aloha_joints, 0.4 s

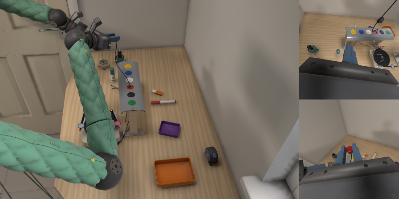R joints 43 15 -64 118 -8 -76 55, 726 173 399, 88 32 -35, 35 -94 0, 20. L joints 25 74 -48 123 53 -27 15, 683 335 282, 64 -50 -59, -61 -79 0, 0. Torso joints 924. Base. Camera 341 -825 1078, 35 61 -71, 88 -48 1
[0.444, 1.289, -0.833, 2.145, 0.925, -0.476, 0.270, 0.00, 0.752, 0.260, -1.118, 2.052, -0.142, -1.326, 0.955, 0.18, 0.924, 0.000, 0.000, 0.000]

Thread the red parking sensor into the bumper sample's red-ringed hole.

[0.443, 1.288, -0.833, 2.145, 0.924, -0.477, 0.271, 0.00, 0.738, 0.280, -1.126, 2.044, -0.155, -1.297, 0.970, 0.00, 0.924, 0.000, 0.000, 0.000]
